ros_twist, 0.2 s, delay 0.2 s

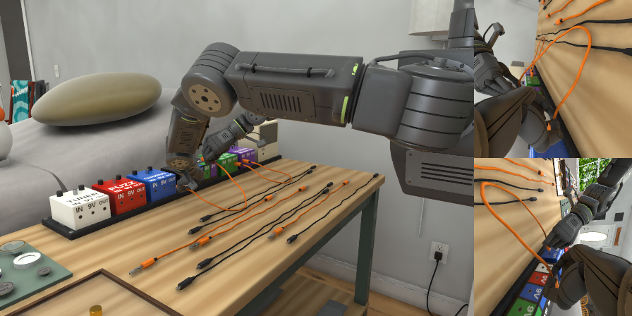R 689 -56 859, 64 -1 -77, 1 100 0, 0, tips 14 31 91, 16 46 92, 5 37 56, -9 35 50, -18 34 45. L 684 54 802, 61 -2 -79, 3 100 0, 0, tips 15 -30 90, 16 -45 92, 6 -37 56, -8 -35 50, -18 -34 45. Base. Camera -9 715 1135, 59 -77 -25, -80 -61 -1

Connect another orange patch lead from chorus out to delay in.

right_twist: {linear: {x: 0.000, y: 0.000, z: 0.000}, angular: {x: 0.00, y: 0.00, z: 0.00}}
right_gripper: {position: 0.001}
right_thumb: {thumb_x: 0.000, thumb_y: 0.000, thumb_z: 0.000}
right_index: {index_x: 0.000, index_y: 0.000, index_z: 0.000}
right_middle: {middle_x: 0.000, middle_y: 0.000, middle_z: 0.000}
right_ring: {ring_x: 0.000, ring_y: 0.000, ring_z: 0.000}
right_little: {little_x: 0.000, little_y: 0.000, little_z: 0.000}
left_twist: {linear: {x: 0.042, y: 0.003, z: -0.005}, angular: {x: 0.00, y: 0.00, z: 0.00}}
left_gripper: {position: 0.000}
left_thumb: {thumb_x: 0.000, thumb_y: 0.000, thumb_z: 0.000}
left_index: {index_x: 0.000, index_y: 0.000, index_z: 0.000}
left_middle: {middle_x: 0.000, middle_y: 0.000, middle_z: 0.000}
left_ring: {ring_x: 0.000, ring_y: 0.000, ring_z: 0.000}
left_little: {little_x: 0.000, little_y: 0.000, little_z: 0.000}
cmd_vel: {linear: {x: 0.000, y: 0.000}, angular: {z: 0.00}}
